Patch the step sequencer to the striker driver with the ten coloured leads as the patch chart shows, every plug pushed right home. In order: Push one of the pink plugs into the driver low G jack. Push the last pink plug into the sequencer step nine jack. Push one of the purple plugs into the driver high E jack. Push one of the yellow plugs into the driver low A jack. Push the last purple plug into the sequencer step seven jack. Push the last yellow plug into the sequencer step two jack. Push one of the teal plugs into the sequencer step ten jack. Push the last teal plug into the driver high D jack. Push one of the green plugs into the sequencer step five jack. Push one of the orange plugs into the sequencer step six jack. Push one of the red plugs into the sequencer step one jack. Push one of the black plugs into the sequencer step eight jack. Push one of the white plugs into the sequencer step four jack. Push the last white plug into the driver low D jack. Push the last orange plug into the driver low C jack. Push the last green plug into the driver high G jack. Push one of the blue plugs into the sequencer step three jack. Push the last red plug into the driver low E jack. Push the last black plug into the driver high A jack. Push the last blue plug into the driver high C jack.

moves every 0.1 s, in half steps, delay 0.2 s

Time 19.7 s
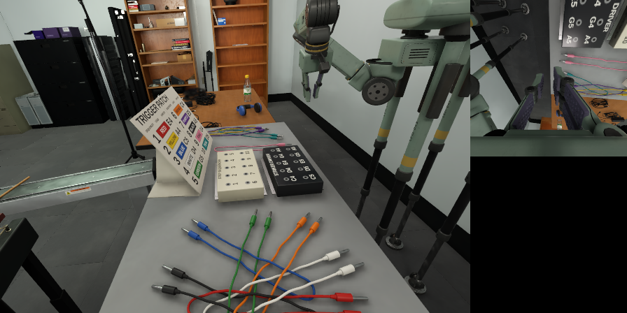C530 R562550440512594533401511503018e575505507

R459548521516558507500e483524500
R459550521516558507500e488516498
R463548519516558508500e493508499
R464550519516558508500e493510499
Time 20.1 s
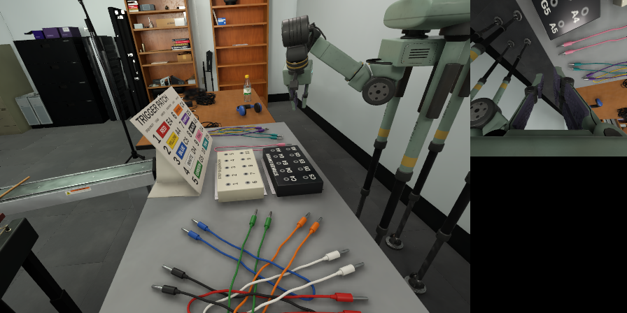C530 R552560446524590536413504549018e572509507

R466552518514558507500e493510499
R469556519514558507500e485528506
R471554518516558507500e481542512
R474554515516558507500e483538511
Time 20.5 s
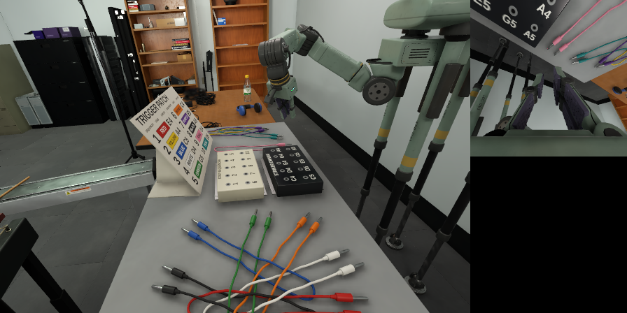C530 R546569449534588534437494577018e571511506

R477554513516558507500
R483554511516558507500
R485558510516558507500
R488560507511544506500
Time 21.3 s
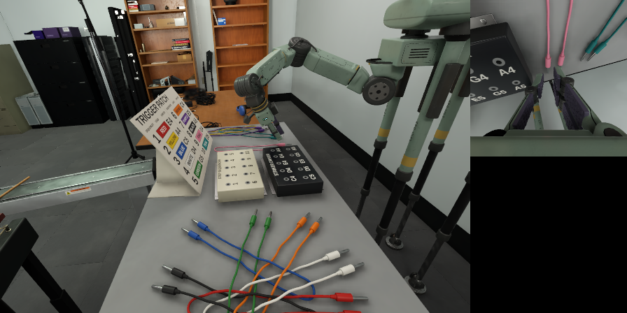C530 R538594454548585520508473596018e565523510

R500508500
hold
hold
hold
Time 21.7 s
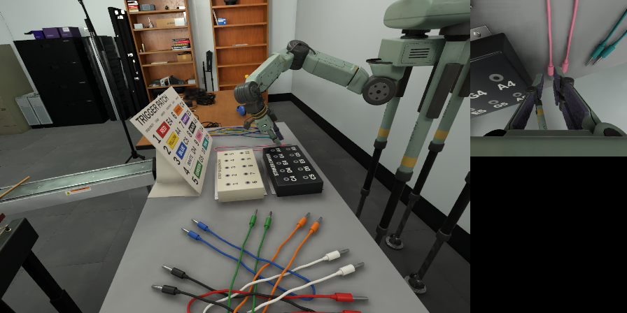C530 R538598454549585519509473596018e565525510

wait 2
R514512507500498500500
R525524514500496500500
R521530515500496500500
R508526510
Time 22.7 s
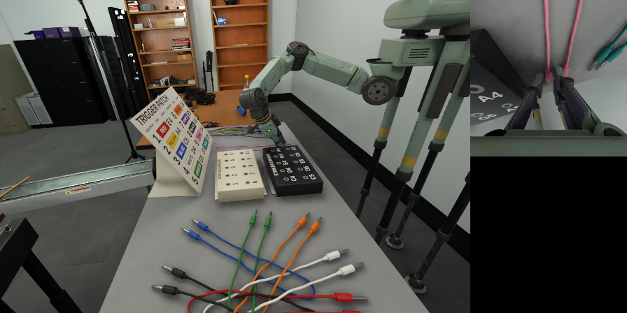C530 R542604457548585521506473596018e566527513

hold
R500502500
R500502500500500500482
hold
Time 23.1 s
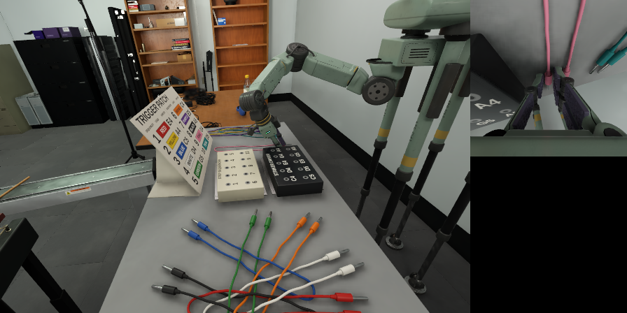C530 R542606458548585520506473596018e566527513

hold
hold
hold
hold
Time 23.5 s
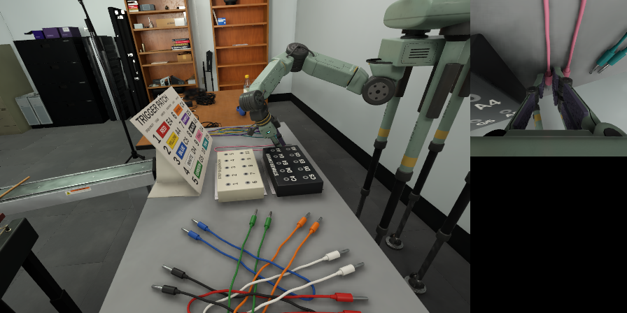C530 R542606458548585520506473596013e565527513

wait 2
R500484500
R500464500
R500438500500500504500
R502424499501498513500e524462512
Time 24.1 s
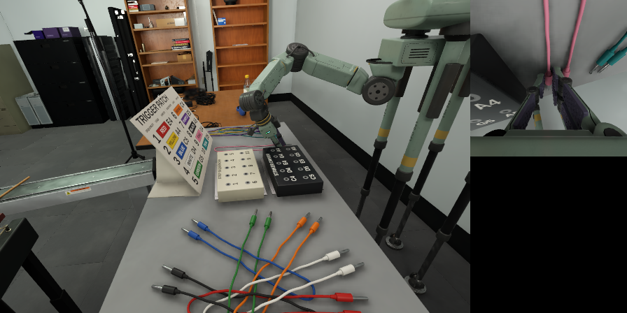C530 R542605458548585520506473596013e566527513

R502420495501498523500e530468527
R503428492500498532500e528484536
R504432490499498539500e527492539
R504436488499498541500e525488531
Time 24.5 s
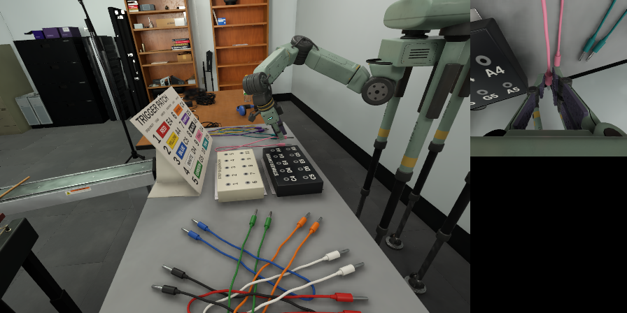C530 R542591457540589521508474596013e570520516

R501438482499498541500e519490520
R497442477499496539500e517484510
R498444473499496541500e514482503
R496446469499498541500e505490496
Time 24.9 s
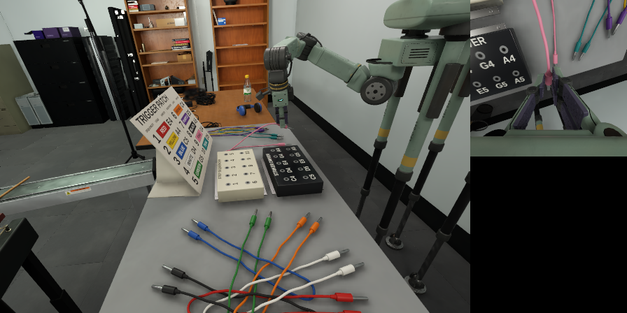C530 R542576454509597521514478596013e576517522

R494450464499498541500e503486490
R491460463499498539500e494492485
R492464458499496539500e487496479
R491470456499496539500e490490476
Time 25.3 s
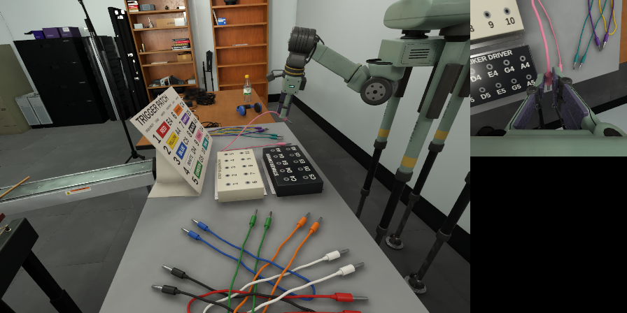C530 R541565447480595522518482597013e577514521

R490478454499498541500e492484469
R490486454498498542500e482500466
R490496454498496542500e479502463
R489506457498496542500e482496462
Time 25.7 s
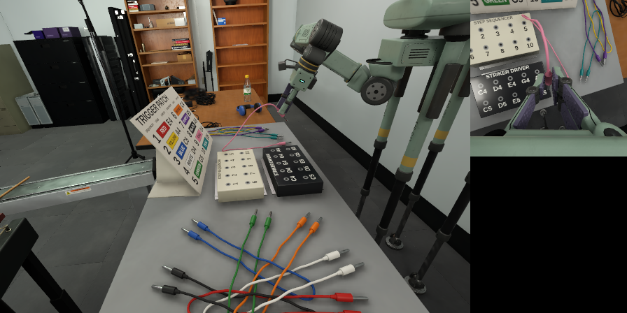C530 R539560440456587521520487597013e575512516

R491516461499496541500e476508458
R492526464499496541500e471518456
R494540470499498541500e474510452
R495552476499498539500
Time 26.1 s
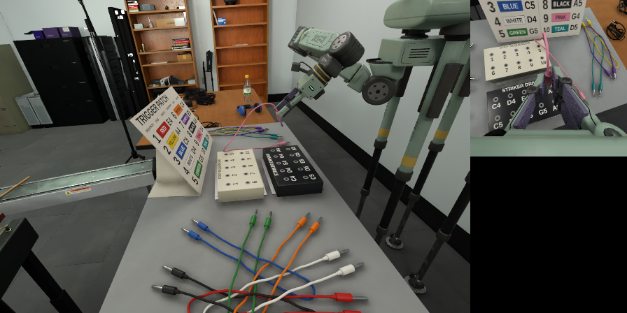C530 R537560431432571519521493598013e571513509

R497562482499498530500
R497568488499498518500
R500556494499498507500
R502540499
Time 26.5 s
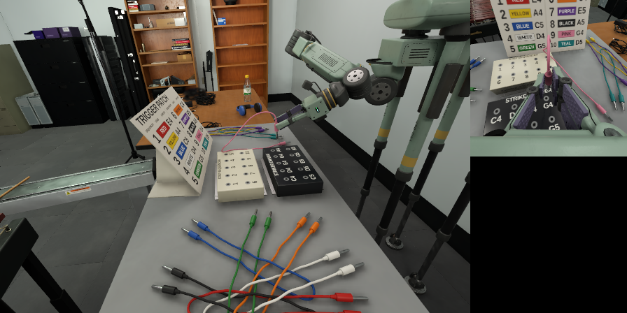C530 R536571425415550518521499598013e565515498

R502520499
R500508500
hold
hold
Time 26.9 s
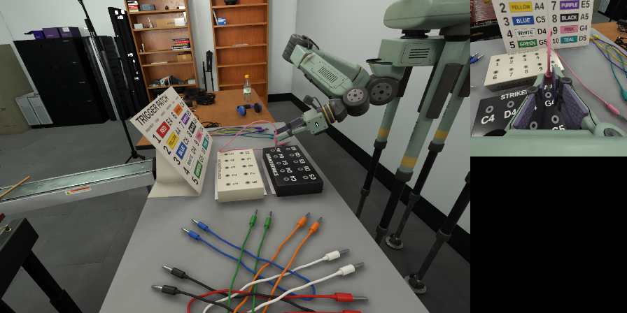C530 R536580425413547517520500598013e562519494

hold
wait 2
R503512501500502504500
R504524500
R502530499500500504500
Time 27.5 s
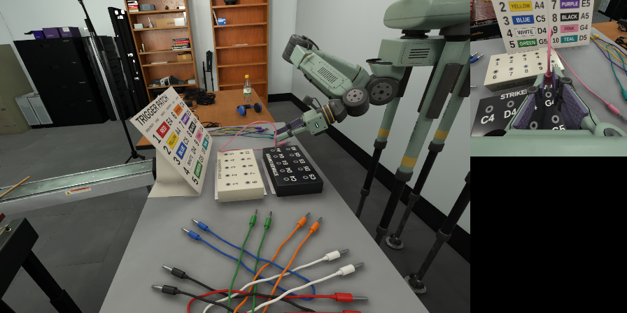C530 R536580425413547518520500598013e562519494

R502530499
R500528500
R501528502501500497500
R500520500498500486500
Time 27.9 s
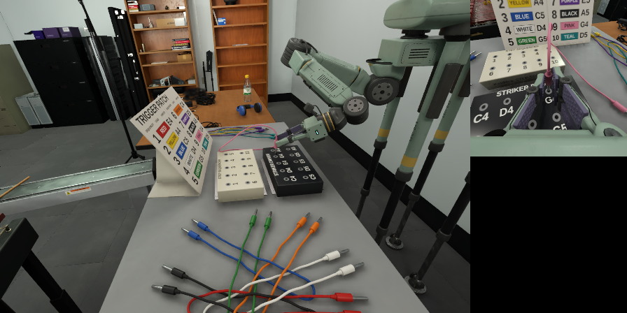C530 R536586425412545518520501598013e560522491

R500514500496500474500
R498506501494500464500
R498506501492500460500
R498506501492500460500
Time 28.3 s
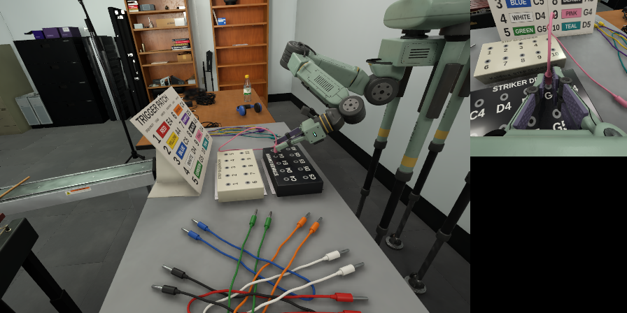C530 R536589425418554517521500598013e560524494

R500506500494498464500
R500512500496498474500
R500520500497500488500
R500528500
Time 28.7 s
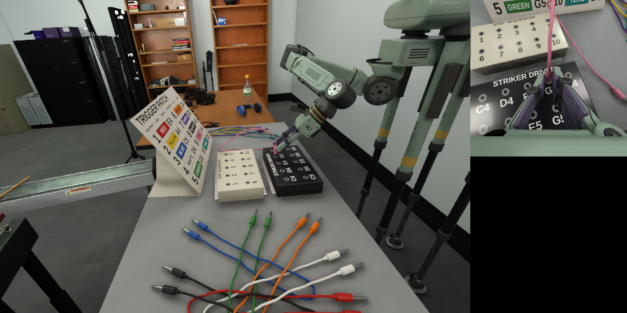C530 R536589425434574513520500598013e561527503

R501532502
R501526502
R501522502
hold
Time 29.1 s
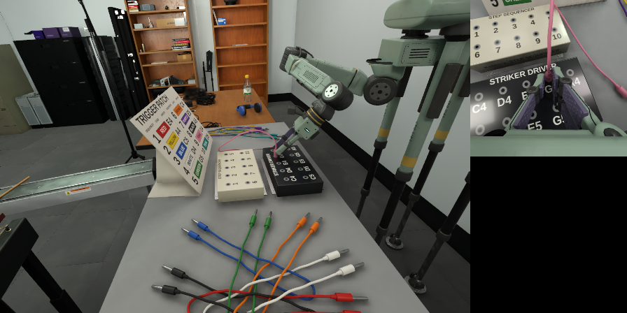C530 R536592425435575513520501598013e561529504

hold
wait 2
R500510500500500496500
R500500500500500500510
R500500500500500500508
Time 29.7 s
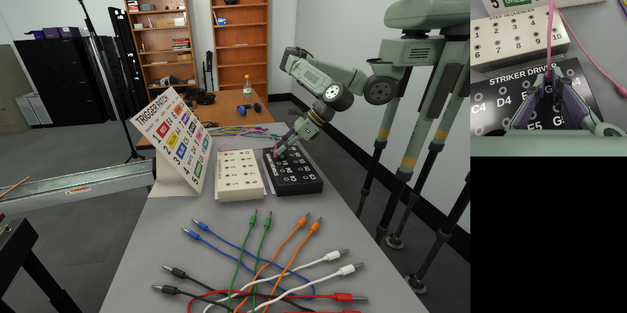C530 R536593425434574513521501598013e561529504

R500498500
hold
R502496499
R511488500
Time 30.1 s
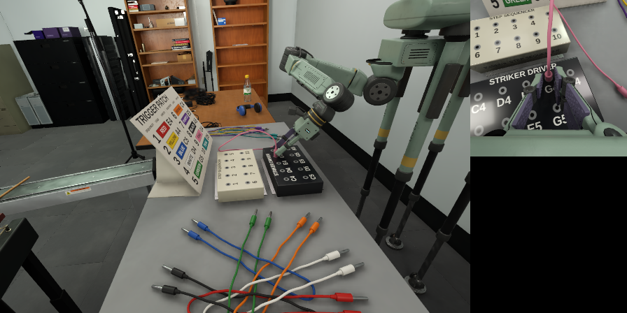C530 R536593425434574513520501598021e561529504

R523474497
R536460494
R542450492
R540446492
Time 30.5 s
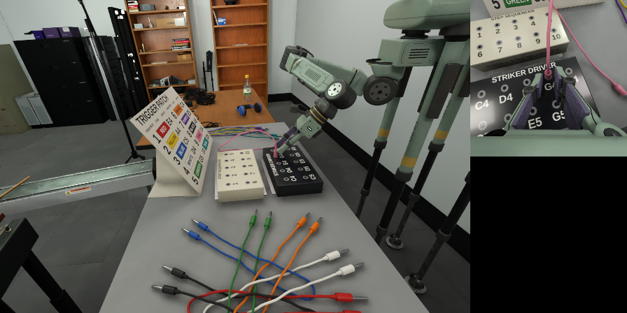C530 R538590424435574513521501598021e561528504

R533444495
R527428502503498492500
R519410510508494482525
R511406521512488465500
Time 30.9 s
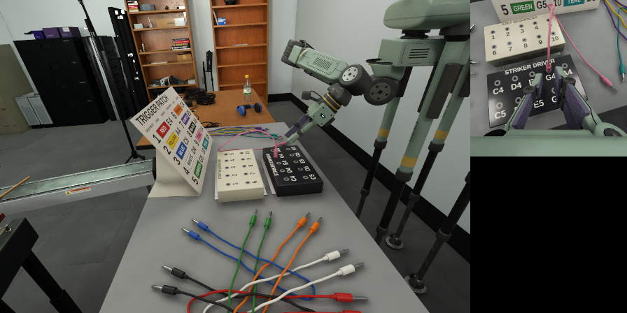C530 R546579423434574513520501598021e563522502

R503422535517484452500
R495446552521482444500
R492468566521482444500e520496539
R491494579520480442500e523498547
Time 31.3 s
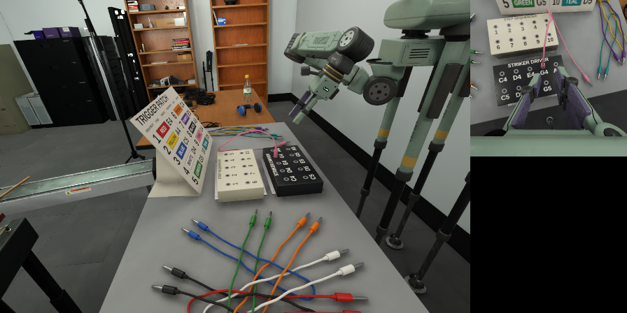C530 R549560428455588515510489599035e567519509

R491518590521482444472e525496546
R491544590519482447500e517512541
R490562588518482449500e514512533
R492576577517484452500e502520521
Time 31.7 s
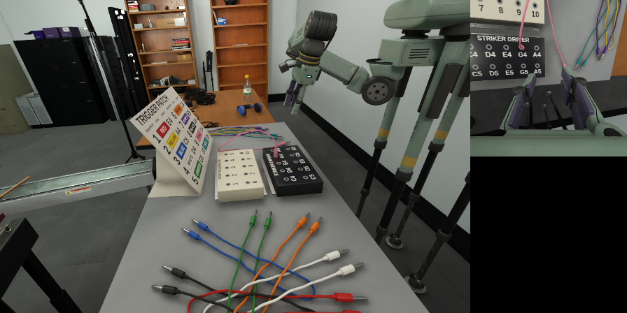C530 R548559442486597522492477597045e571518516

R491586568518484454500e496514506
R491596553517484456500e484522492
R495596541515486462500e479520480
R497588525511490474500e480522482
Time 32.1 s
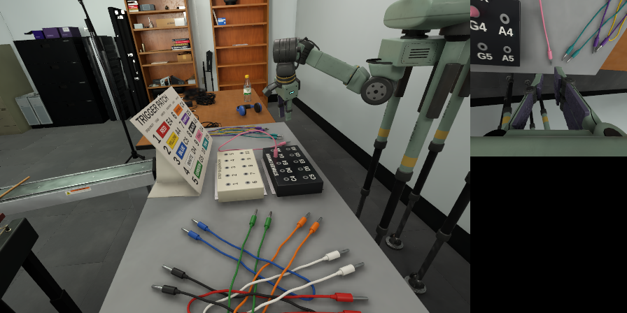C530 R546574458517593533471472592018e572522521

R497576514506494487500e483528490
R500554504e488526498
R501536502500500500500e494518500
R500518500
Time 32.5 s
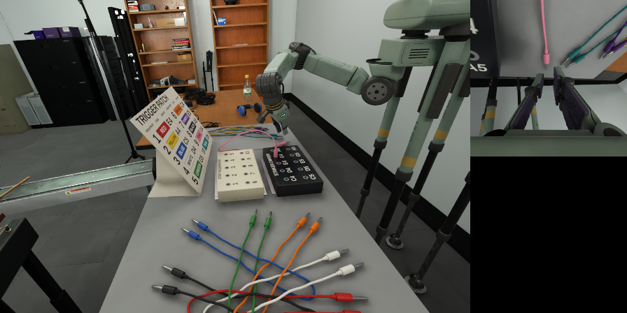C530 R546594465533585542458473587018e568529518

R500508500
hold
hold
hold
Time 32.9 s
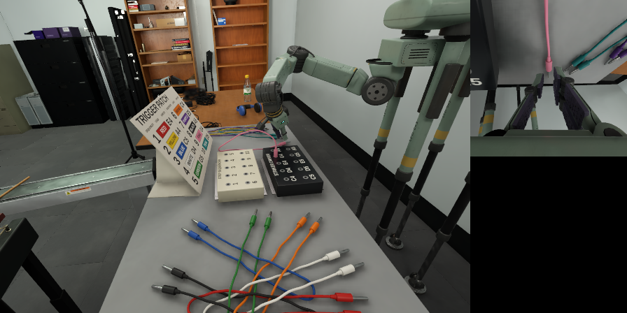C530 R546597465533585542458473587018e567530518

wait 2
R497514503
R497526508
R497532508e499506503
R497530508e499498498
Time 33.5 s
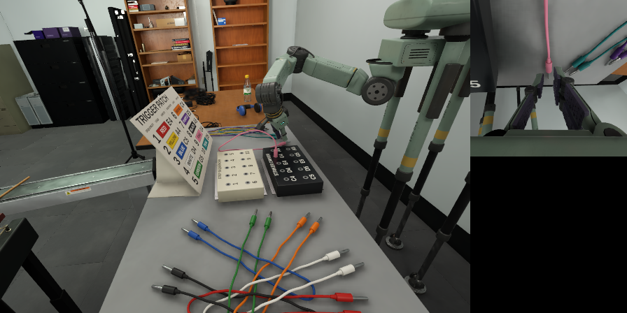C530 R545600465533585542459473587018e567531518

R498522505e500490496
R497516503e502488495
R499510503e503488497
R498508501e500500500
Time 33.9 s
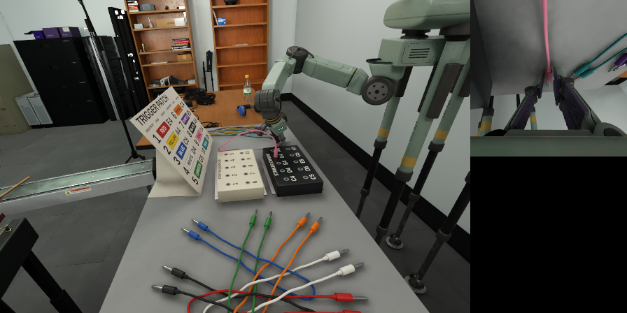C530 R545604467533585542459473587018e567530518

Re499504503
hold
hold
R500500500500498500482
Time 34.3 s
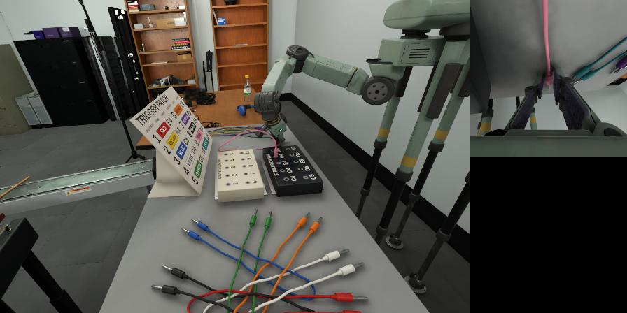C530 R545606467533585542459473587018e567530518

hold
hold
hold
hold
hold
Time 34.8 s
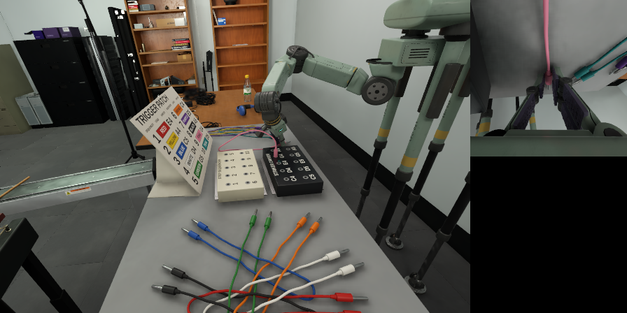C530 R545606467532585542458473587013e567530518

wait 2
R500486500
R500466500
R500442500498502505500
R499428498496504512500
